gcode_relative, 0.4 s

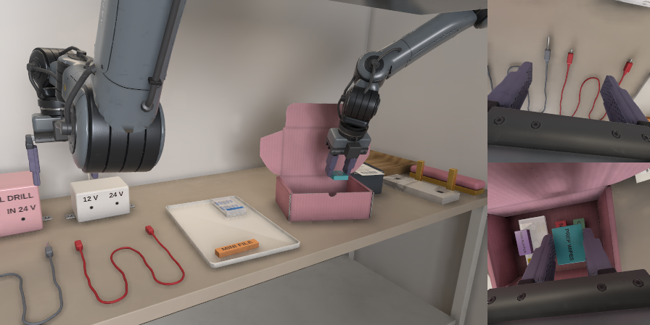R 409 -344 113, 40 -18 -90, -41 -91 0, 39. L 542 295 155, 0 0 -100, -4 -100 0, 94. Base. Camera -241 382 380, 81 -53 -26, -54 -84 3

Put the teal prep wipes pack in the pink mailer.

T1 G91 G1 X7.1 Y-5.1 Z-49.2 A-0.1 B0.0 C-0.6 S37.1
